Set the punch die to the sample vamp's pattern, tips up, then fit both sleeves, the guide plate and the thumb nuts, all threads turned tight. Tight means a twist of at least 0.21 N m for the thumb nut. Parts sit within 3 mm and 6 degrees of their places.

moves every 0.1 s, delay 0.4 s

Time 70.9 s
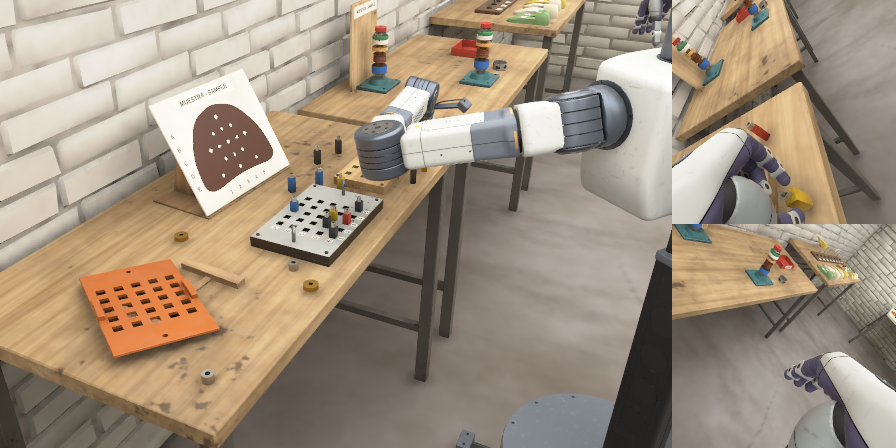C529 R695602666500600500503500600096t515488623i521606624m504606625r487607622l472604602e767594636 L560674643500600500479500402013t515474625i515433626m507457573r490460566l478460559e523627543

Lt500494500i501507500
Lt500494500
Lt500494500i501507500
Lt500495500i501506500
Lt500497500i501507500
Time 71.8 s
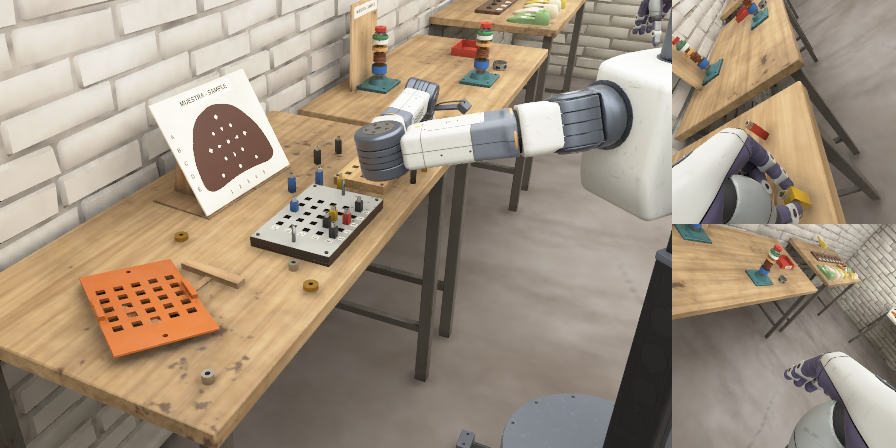C529 R695602666500600500503500600096t515488623i521606624m504606625r487607622l472604602e767594636 L560674643500600500479500402003t515467625i516441627m507457574r490460566l478460559e523627543

L499478499501501500500i502511497m500500497r500500497
L493464494m500500497r500500497l501500498
L486455486500502500500m500500497l500500498
L473458474500503500500m500500497r500500497l500500498
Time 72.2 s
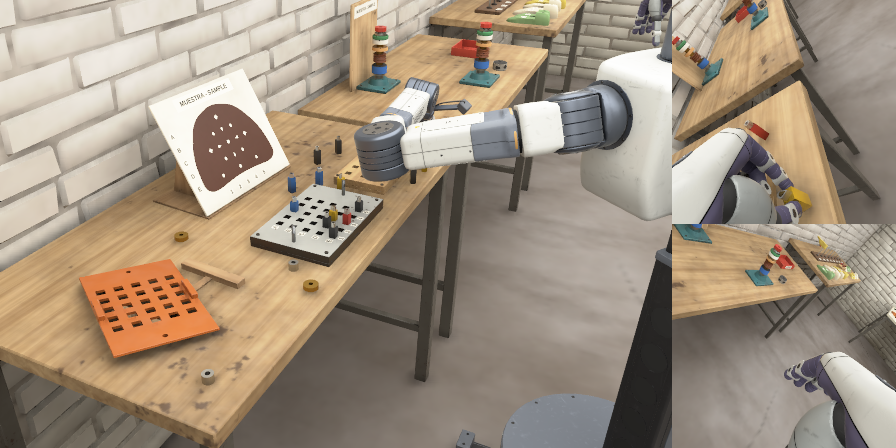C529 R695602666500600500503500600096t515488623i521606624m504606625r487607622l472604602e767594636 L560674643500600500479500402002t515466624i516442626m507457572r490460564l479460558e523627543

L461469464500504500500
L451483456499504500500m500500497r500499497l500499498
L448493453499505500500
L447498452499505500500
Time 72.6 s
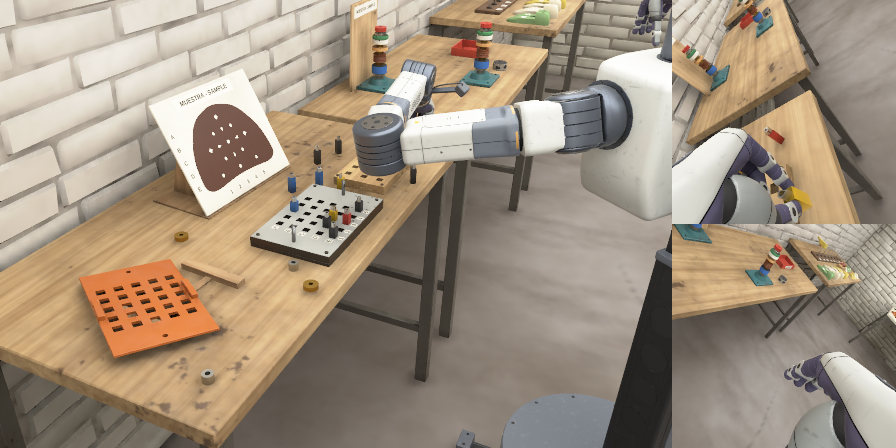C529 R695603666500600500503500600096t515488623i521606624m504606625r487607622l472604602e767594636 L556660639500600500477500403002t515466625i516442626m507457568r490460561l479460555e522623540

L448500452500505500500m500499498r500499498l500499498
L449500453500505500500
L449500453500506500500
L448500453500506500500m500499499r499498499
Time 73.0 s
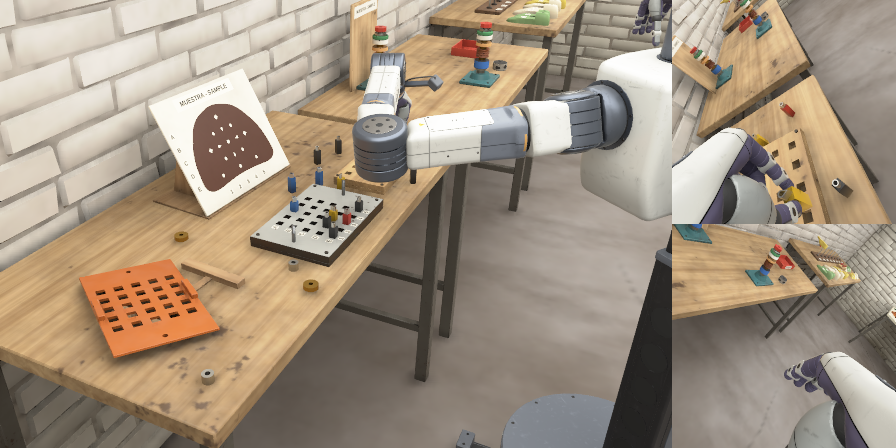C529 R695602666500600500503500600096t515488623i521606624m504606625r487607622l472604602e767594636 L538654622500600500471500404002t515466625i516442626m507456565r490459558l478459553e521617522

L448500452499506500500
L449501453499505500500
L451502454499505500500
L453505458500504500500
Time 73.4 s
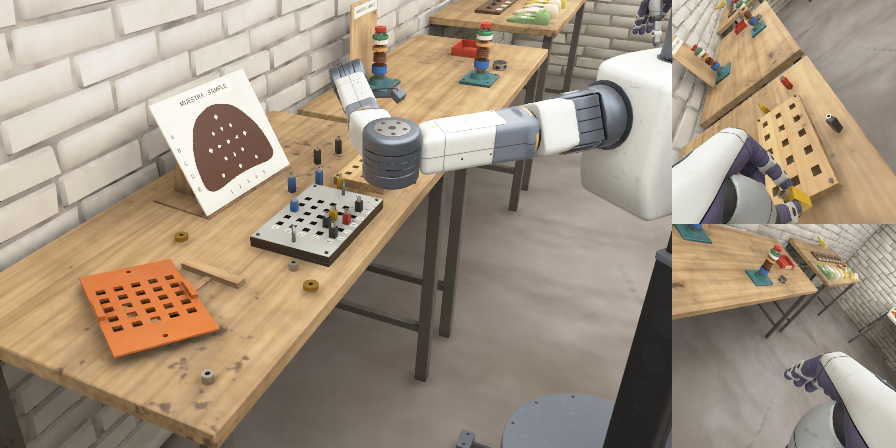C529 R695602665500600500503500600096t515488623i521606624m504606625r487607622l472604602e767594636 L518654604500600500465500406002t515466625i516442626m507455563r490458556l478458551e524612505

L459509463500503500500
L468515471500502501500
L476521478499502501500
L486523487
